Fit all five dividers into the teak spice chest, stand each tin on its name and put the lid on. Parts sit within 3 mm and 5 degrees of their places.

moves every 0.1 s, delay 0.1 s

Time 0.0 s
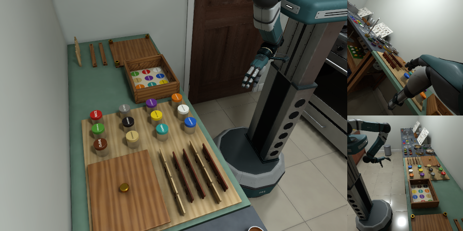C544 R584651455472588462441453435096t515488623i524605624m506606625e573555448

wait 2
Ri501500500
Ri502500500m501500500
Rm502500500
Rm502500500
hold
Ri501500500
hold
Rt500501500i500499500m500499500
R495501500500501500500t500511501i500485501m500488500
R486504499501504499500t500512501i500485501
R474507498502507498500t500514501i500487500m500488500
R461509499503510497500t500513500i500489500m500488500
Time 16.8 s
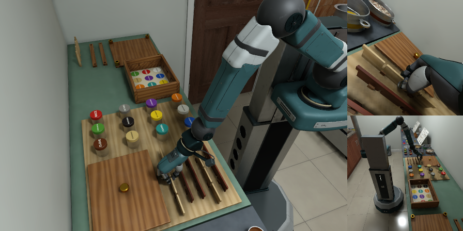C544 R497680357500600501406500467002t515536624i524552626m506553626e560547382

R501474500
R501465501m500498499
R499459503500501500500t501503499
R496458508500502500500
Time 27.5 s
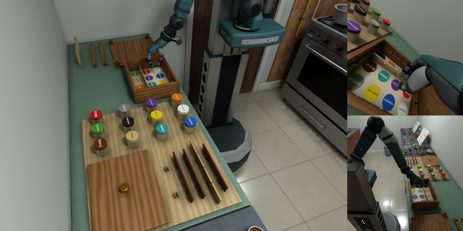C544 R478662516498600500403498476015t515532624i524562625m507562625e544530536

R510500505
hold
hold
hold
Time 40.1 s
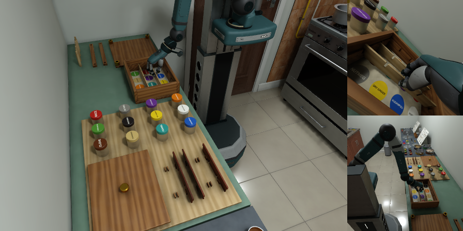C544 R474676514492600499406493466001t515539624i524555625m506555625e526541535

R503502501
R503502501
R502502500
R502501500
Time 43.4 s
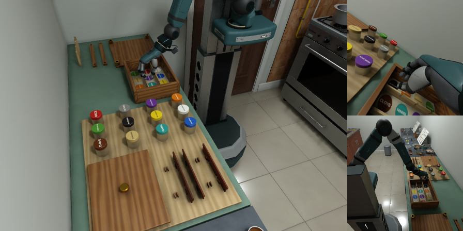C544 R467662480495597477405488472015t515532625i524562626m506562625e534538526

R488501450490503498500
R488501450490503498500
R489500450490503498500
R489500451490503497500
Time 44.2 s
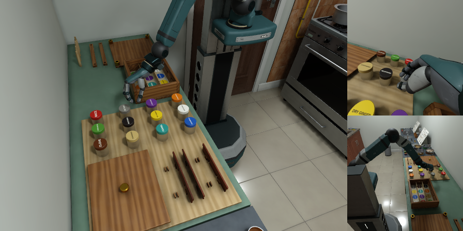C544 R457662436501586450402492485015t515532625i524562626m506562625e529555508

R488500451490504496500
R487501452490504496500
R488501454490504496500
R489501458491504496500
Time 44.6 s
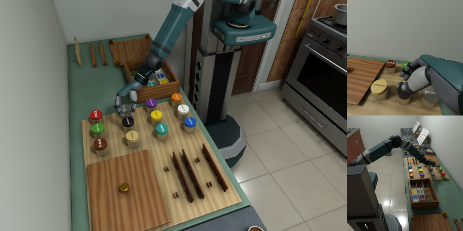C544 R452662414503578438400497491015t515532625i524562626m506562625e528569500

R491500469493503497500
R494500481495502499500
R497500491497501500500
hold
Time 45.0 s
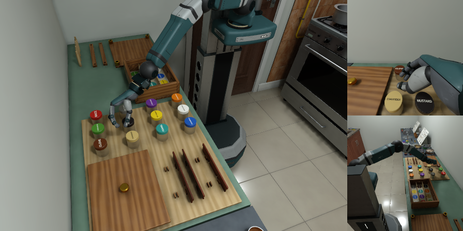C544 R449662404504573432400500494015t515532625i524562626m506562625e528578496

hold
hold
hold
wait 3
B502500504
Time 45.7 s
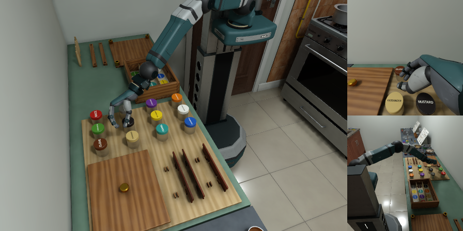C544 R449662404504573432400500494015t515532625i524562626m506562625e528578497

B508500518
B515500536
R502501497 B522501551
B525501559
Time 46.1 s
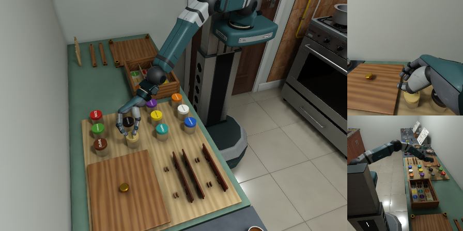C544 R468662386511573432401500485015t515532625i524562626m506562625e537578486

B526501560
B524501555
R500499501 B519501544
B511500526
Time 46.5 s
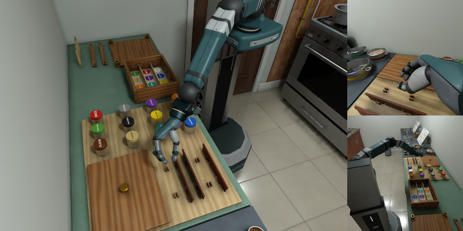C544 R504662360521573435405500469015t515532625i524562626m506562625e556578470

R498499502
R497499502
hold
hold
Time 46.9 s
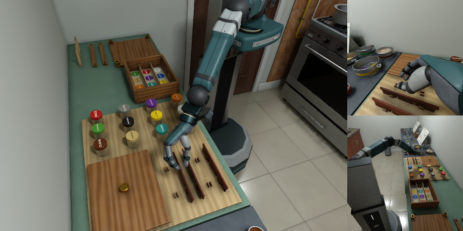C544 R506662359522573435405500467015t515532625i524562626m506562625e557578469

hold
hold
R501509500
R503521500
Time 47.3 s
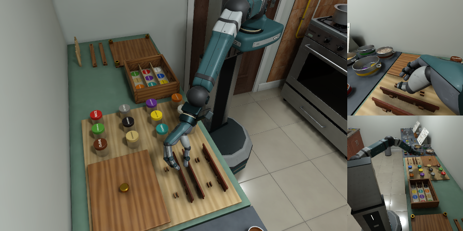C544 R506663359522573435405500467015t515532625i524562626m506562625e557579469

R504532499
R504538500499500500500
R503533500
R501524500
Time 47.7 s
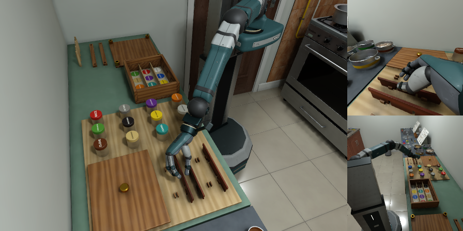C544 R508678358523573435406500467015t515532625i524562626m506562625e557590467

R500512500
hold
R500500501
Rt500506500i500494500m500495500
hold
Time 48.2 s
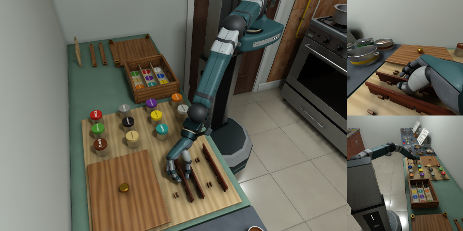C544 R508681358523572435406500467015t515532625i524562626m506562625e557593467

Rt500506500i500494500m500495500
Rt500506500i499494500m500495500
Rt500501500i499494500m500495500
Ri499499499m500495500
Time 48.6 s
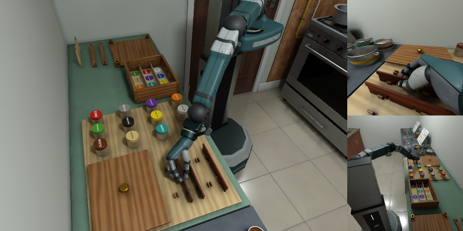C544 R508681359523572435406500467002t515538625i524555626m506555626e557593467

Rt500507498i499497498m500499499
Rt500509498
R500499500
R500491500
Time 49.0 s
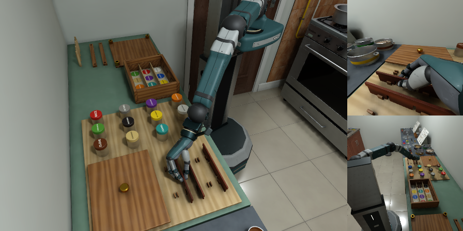C544 R508681359523572435406500467001t515538625i524555626m506555625e557593467

R500481500m500498499
R500468500
R499460502
R496457509500501500500
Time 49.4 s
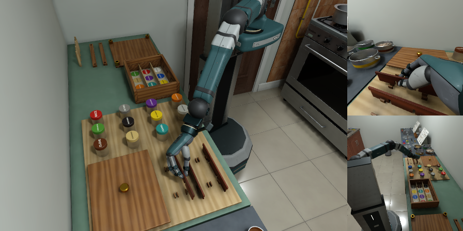C544 R508670359522572435406500467001t515539625i524555626m507555626e557582468

R492461520500502500500
R487476533501504500500
R482492544501506499500
R479500548500507500500
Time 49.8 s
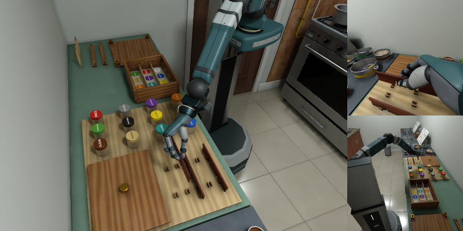C544 R503657370519572434404500472001t515539625i524555626m507555626e555565475

R479501549500507500500
R480501550501507500500
R479500550501507500500
R478501550500508500500
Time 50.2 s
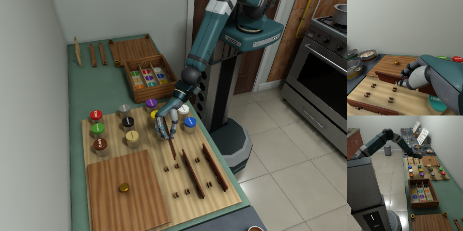C544 R494657392512572432402500482001t515539625i524555626m507555626e551556484

R479501550500508500500
R479501550501508500500
R478500550501508500500
R478500550500509500500
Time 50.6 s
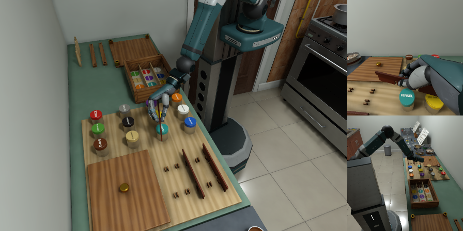C544 R484657413504572431400500494001t515539625i524555626m507555626e547550492

R478501550500509500500
R478501550501509500500
R479500550501509500500
R479500550500510500500
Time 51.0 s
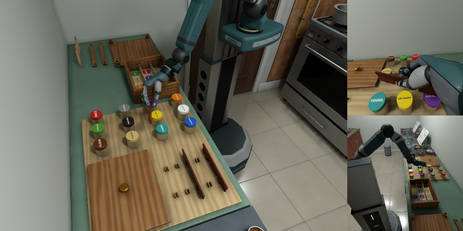C544 R474657435494572431400500508001t515539625i524555626m507555626e543547501

R478500550500510500500
R478500550500510500500
R479500550501510500500
R478500551501510500500
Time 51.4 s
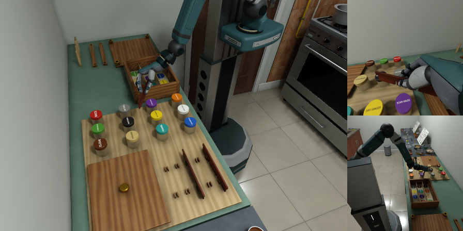C544 R465657457484572433403500523001t515539625i524555626m507555626e539545510

R478500550500510500500
R479500548500510500500
R481500545500509500500
R486500536501507500500
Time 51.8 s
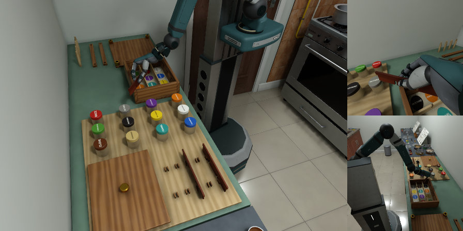C544 R456657475476572435406500535001t515539625i524555626m507555626e536544517

R490500524501504500500
R495500512500502500500
R498500505500501500500
hold
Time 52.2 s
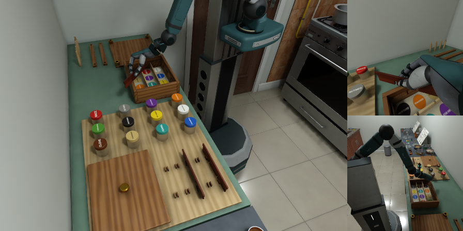C544 R452657486471572437409500542001t515539625i524555626m507555626e534544522

hold
R500500500t501507498
hold
R501500499
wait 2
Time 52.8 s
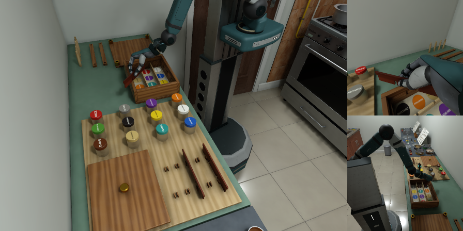C544 R452657486471573437409500542001t515539625i524555626m507555626e534544522

hold
B504500497
B515500487
R501500499 B529499474
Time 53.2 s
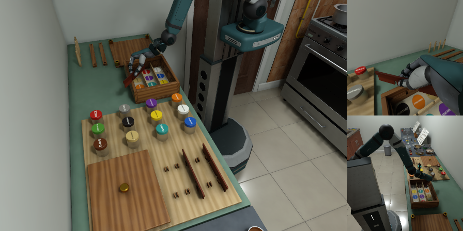C544 R451658487470572438410500544001t515539625i524555626m507555626e535544521

R502500498 B542499464
R501500499 B551498458
B555498453
B554498453
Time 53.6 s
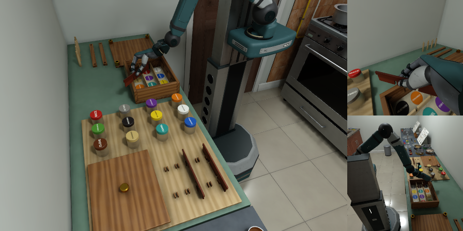C544 R455658487462573443417500555001t515539625i524555626m507555626e542544510

B547499458
B536499467
B521500480
B508500492
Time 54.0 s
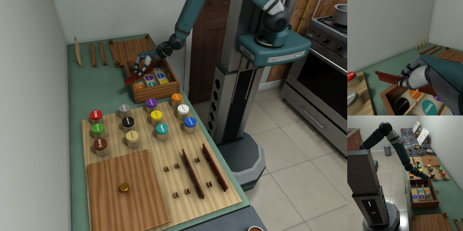C544 R457658486456573447423500563001t515539625i524555626m507555626e546544501

R499500501 B506500489
R500500500 B513500475
R501500498 B522499462
B529499451
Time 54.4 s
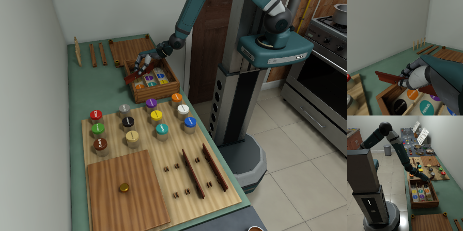C544 R457658492453573450427500568001t515539625i524555626m507555626e546544500

R500499501 B535498444
B540498435
B544497430
B546497427
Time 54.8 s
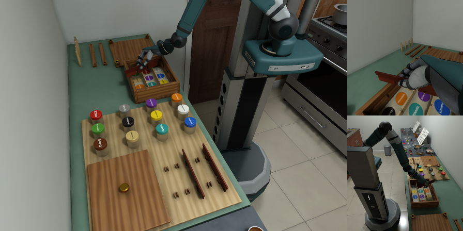C544 R459657505444573460442500581001t515539625i524555626m507555626e548544495

B545497428
R500501501 B543497430
B541497434
B537498442
